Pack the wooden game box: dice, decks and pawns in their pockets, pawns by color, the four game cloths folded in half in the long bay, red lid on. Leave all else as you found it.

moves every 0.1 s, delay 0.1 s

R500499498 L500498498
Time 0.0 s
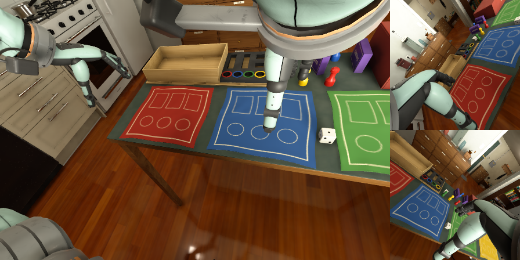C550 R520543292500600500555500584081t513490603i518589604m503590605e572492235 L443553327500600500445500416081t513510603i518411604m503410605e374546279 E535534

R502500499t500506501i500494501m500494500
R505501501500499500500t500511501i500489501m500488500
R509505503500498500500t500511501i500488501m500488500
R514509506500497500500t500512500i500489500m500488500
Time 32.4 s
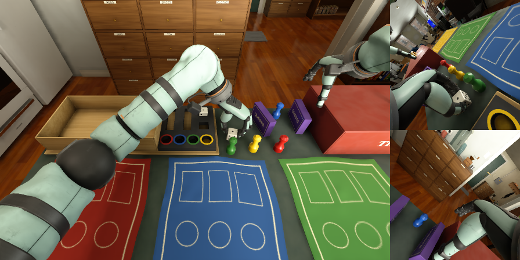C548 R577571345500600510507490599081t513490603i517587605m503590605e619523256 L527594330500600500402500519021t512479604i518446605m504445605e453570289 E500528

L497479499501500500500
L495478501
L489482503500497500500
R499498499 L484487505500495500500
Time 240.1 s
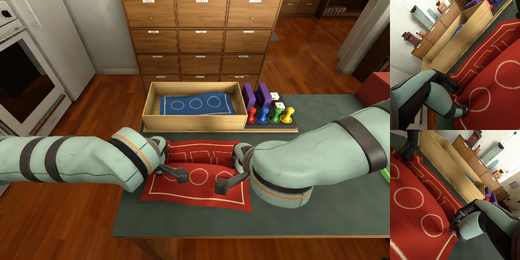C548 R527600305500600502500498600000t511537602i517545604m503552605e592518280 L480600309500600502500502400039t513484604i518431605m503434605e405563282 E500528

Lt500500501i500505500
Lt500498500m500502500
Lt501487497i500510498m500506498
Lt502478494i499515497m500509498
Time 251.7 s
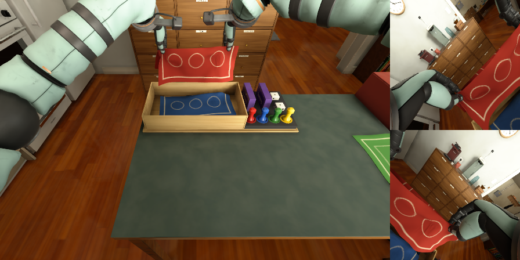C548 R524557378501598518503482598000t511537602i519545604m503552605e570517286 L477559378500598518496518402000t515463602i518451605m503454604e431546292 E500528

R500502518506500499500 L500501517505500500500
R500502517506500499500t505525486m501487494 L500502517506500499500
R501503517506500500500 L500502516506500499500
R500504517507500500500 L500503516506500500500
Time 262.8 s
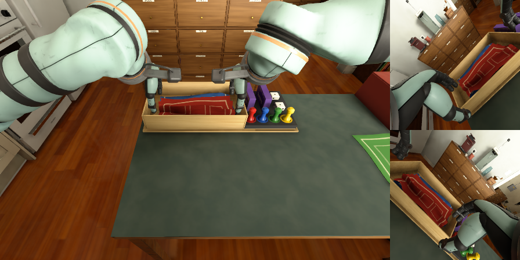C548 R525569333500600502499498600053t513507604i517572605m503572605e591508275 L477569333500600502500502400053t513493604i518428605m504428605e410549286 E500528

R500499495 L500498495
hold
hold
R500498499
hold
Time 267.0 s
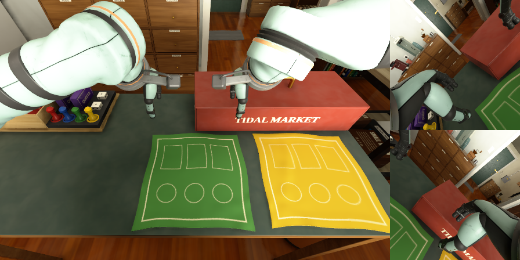C548 R525569329500600502500498600053t513507604i517572605m503572605e591507273 L477569329500600502500502400053t513493604i518428605m504428605e409548285 E500528

R499502477 L498502478
R498503474 L499504475
R498505473 L499506474
R499507474 L499508475
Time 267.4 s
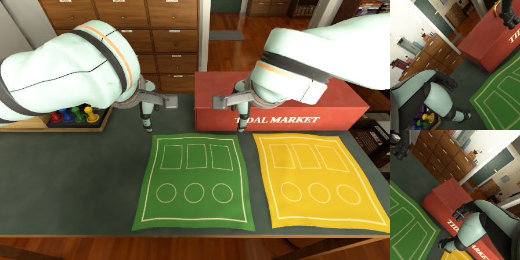C548 R525571319500600502499498600053t513507604i517572605m503572605e593506272 L477571319500600502500502400053t513493604i518428605m504428605e405546283 E500528

R499511477499501500500 L499511478
R500515480 L500514480e497510499
R500518483 L500518484
R500521486 L500521487
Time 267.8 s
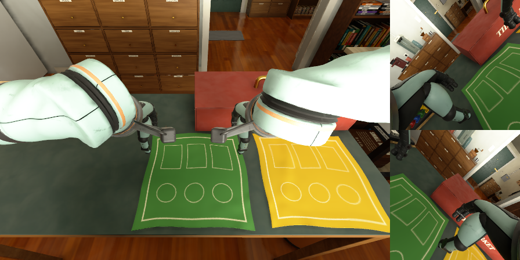C548 R524577310500600502500498600053t513507604i517572605m503572605e594506272 L477577310500600502500502400053t513493604i518428605m504428605e403546282 E500528

R500522488 L500522489
R500523489 L501522490
R500524492 L501523492
R500524495 L500523495
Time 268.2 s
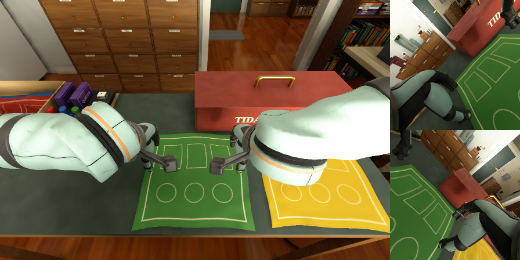C548 R524587305500600501501499600053t513507604i517572605m503572605e592510275 L477588306500600502500502400053t513493604i518428605m504428605e402552282 E500528

R500522497 L500521497
R500518498 L500518498
R500512499 L500512499e500517497
R500507499 L501507499
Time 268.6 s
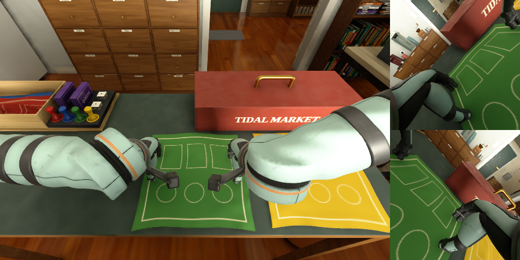C548 R524597304500600501500499600053t513507604i517572605m503572605e589515279 L477597305500600501500501400053t513493604i518428605m504428605e402560280 E500528

hold
hold
R500499499 L500498499
hold
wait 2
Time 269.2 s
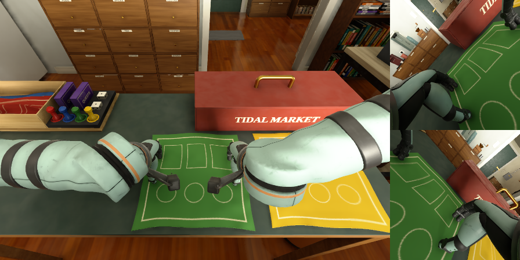C548 R524598304500600501500499600053t513507604i517572605m503572605e589517281 L477599305500600501500501400053t513493604i518428605m504428605e402562280 E500528

R501498499
L501498499
hold
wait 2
R500500500i500499500m500499500 L500499499
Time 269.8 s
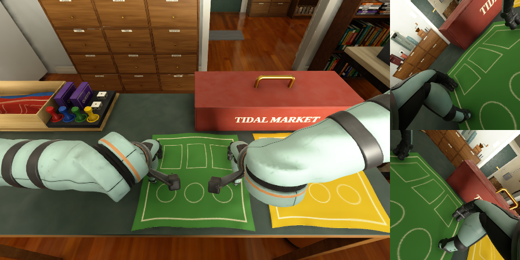C548 R524598304500600501500499600053t513507604i517572605m503572605e589517280 L477599305500600501500501400053t513493604i518428605m504428605e402562280 E500528

R500502499 L500502499
R500503499 L500504499
R501502499 L500504499
R501501499 L500504499
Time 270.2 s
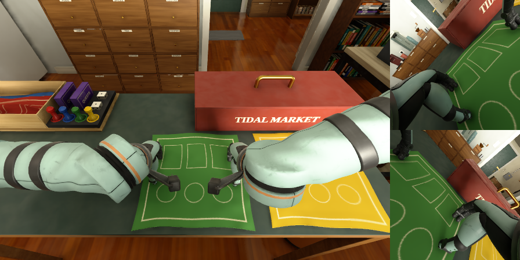C548 R524600304500600501500499600052t513507604i517571605m503571605e589518281 L477600306500600502500502400053t513494604i518428605m504428605e402563280 E500528

Rt499501500
R500501500
L500503499t500499501
hold
Rm501500500 Li500501500
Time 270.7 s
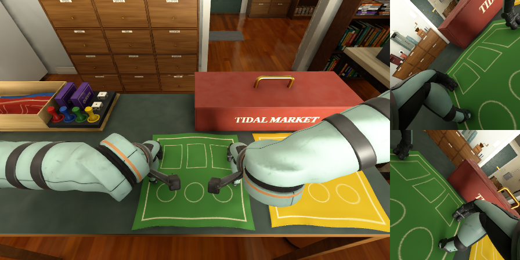C548 R524600305500600501500499600052t513507604i517571605m503571605e589518282 L477600306500600501500501400053t513493604i518428605m504428605e402564281 E500528

hold
L500502499
Rt499504500i500497500m500499500
Rt500512500i500493500m500497500 Lt501488499i500508500m500504500
Rt501519498i500489499m500494499 Lt502475496i500516498m500509499
Rt501520497i500489499m500493499 Lt503465492i499521496m500512498
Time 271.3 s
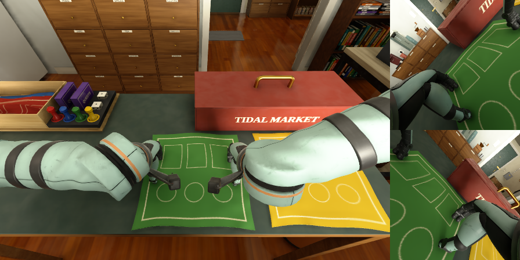C548 R524600305500600501500499600048t513508604i517567605m504570605e589518282 L477600306500600501500501400049t513492605i518433606m504429605e402564281 E500528

Rt501525495i500487498m500491499 Lt503466490i499518495m500513497
Rt499495501i500506501m500501501 L501502500t501481494i500510497m500511498
Rt499487502 L501501498t499501501i500502500m500508500
R500499499t499483502i500513501m500505501 L500498499t499505503i500500501m500505501
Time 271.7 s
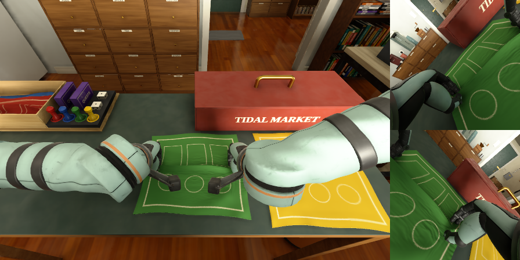C548 R524600304500600501500499600026t514523603i517559605m504564604e589518281 L477600306500600502500502400004t515462599i517450602m503442603e402564280 E500528

Rt499483501i500510500m500504501 Lt499504502i500502501m500505501
Rt499485500i500504500 L500499498t500500501i500502501m500505500
Rt499486500i500499500m500501500 Lt500498500i500503500m500505500
Lt500497500i500503500m500505500
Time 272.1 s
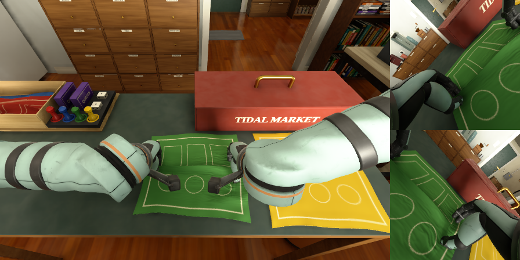C548 R524600305500600501500499600045t513511604i517570605m504567605e589518281 L477600306500600502500502400005t514466601i517451603m503446604e402564280 E500528

Lt500499500i500502500
Lt499502501i500500501m500502500
Rt500495500 Lt499503501
Rm500499500 L500501498t499505502i500497501m500500501
R501501498t500496500 L500502498t499508502i501495501m500498501
Rt500497500 Lt499508502i501493501
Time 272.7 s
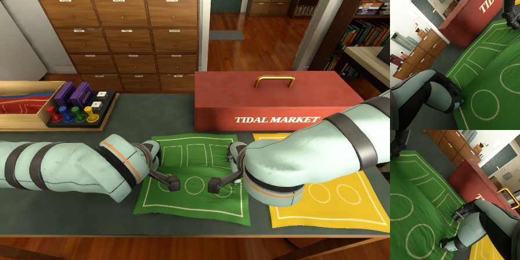C548 R524600305500600501500499600047t513508604i517568605m504567605e589518281 L477600306500600502500502400007t513469603i517451604m503447604e402564280 E500528

R500502498 Lt500508502m500498501
Rt499497500i500499500 L500503499t500508502i500494501m500498501
Rt500498500 Lt500509502i500495501m500497501
Rt500498501 Lt500510502i500495501
R500501499t500498501 Lt500511502i500495501
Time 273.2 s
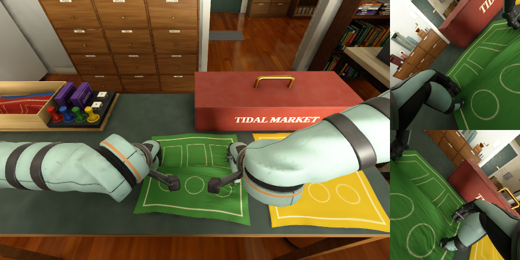C548 R524600305500600501500499600045t512510605i517567605m503567605e589518282 L477600306500600502500502400011t513471603i518447605m504447604e402564280 E500528

Rt500499501 L500502499t500513502i500494501
Lt500514503m500496502
Rt500499500 Li500495502
R501501499 L500503498t500513502m500496502
Rt501500500 Lt500514502
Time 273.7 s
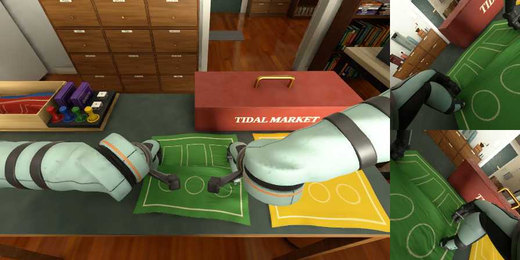C548 R524600305500600501500499600044t512510605i517567605m503567605e589518281 L477600306500600502500502400016t513473604i518444606m504446605e402564280 E500528

hold
L500503499t499512501
Lt499511501i500499500m500498501
Rt500506499i500496500m500498500
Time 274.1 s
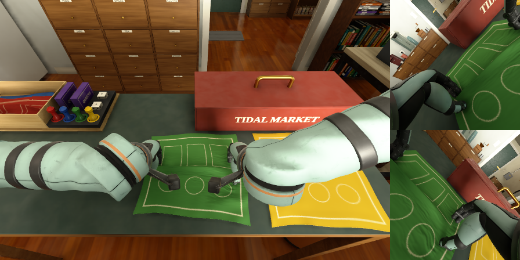C548 R524600305500600501500499600044t513510605i517567605m503567605e589518281 L477600306500600502500502400020t513477604i518444606m504445606e402564280 E500528

Rt500501499i500499500m500499500 L500502498t499509501i500501500
Rt500505499i500498500m500499500 Lt500498500i500505499m500501500
Rt501514498i500493499m500496499 Lt501491498i500509498m500503499
Rt501520497i500489498m500494499 L500503498t501486496i500511496m500505498
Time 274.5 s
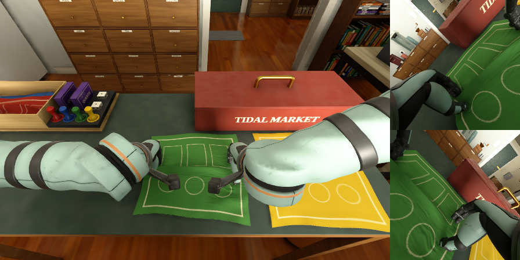C548 R524600304500600501500499600042t513510604i517565605m504566605e589518281 L477600306500600502500502400019t513478604i518446606m504445606e402564280 E500528

R500501500t502525495i500486497m500491498 Lt501484495i500510496m500506497
Rt501518496i500490498m500492499 Li500505498m500506498
Rt500506499i500496500m500494500 Lt501494498
R500501498t499497502i500500501 Lt500496499m500503500
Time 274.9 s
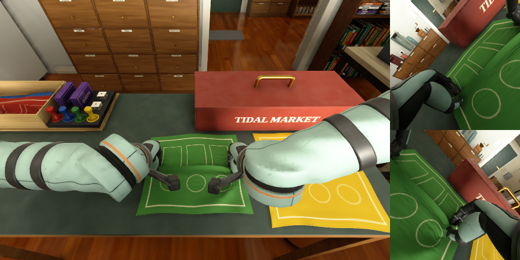C548 R524600304500600501500499600010t514532601i517551603m504558604e589518281 L477600306500600502500502400003t514467602i518454603m504449603e402564280 E500528

R500501498t499495502i500501501 L501502498t500497500i499502500
Rt499494502i500502501 L501502498t500500501i499501500
L500503498t500502501i500500501m500501501
Rt499496502i500502501m500497501 Lt500503501i500500501
Rt499495502 Lt500504501i500499501
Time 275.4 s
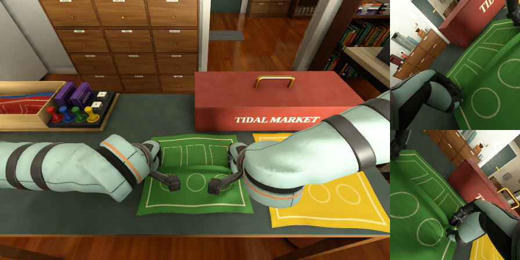C548 R524600305500600502500498600015t513528603i517553604m503558604e588518282 L477600306500600502500502400002t513467602i517454604m503450604e402564280 E500528

Lt500504501
Ri500501500 Li500498501m500500501
Rt500493501i500503501m501500500 Lt500505502i500496501m500499501
Rt500491501i500506501m500503500 L500503498t499506502i500494501m500498501
Rt499490501i500507500m500505500 Li500493501
Rt499489501i500508500 Lt499507502m500498501
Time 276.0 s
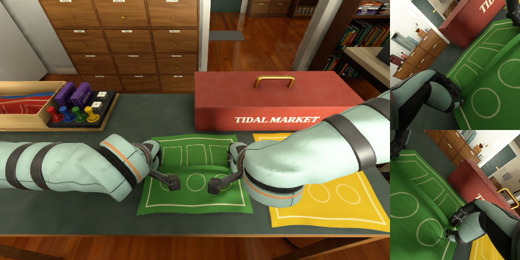C548 R524600305500600502500498600018t513526603i517555605m503558605e588518282 L477600306500600502500502400003t513467602i517453604m503450604e402564280 E500528

R500501499t499488501i500508500m500504500 Lt499509503i501494502m500497502
Rt499487502i501507501m500504501 Lt499510503i501494502
Rt499487502 Lt499512503i501493502
Rt500496501i500502500 Lt499508502i500496501m500498501
